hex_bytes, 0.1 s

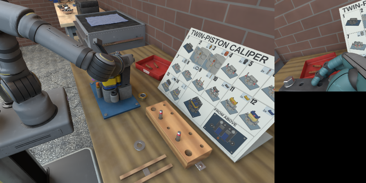R -72 283 573, -35 44 83, 93 5 36, 17, tips 1 23 103, 19 42 101, 6 62 107. Base. Camera 457, -2 62 79, 100 3 0

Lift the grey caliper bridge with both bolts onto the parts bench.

7FD7EF7F97ED8077C0FA2800800800800800800800800800800800800
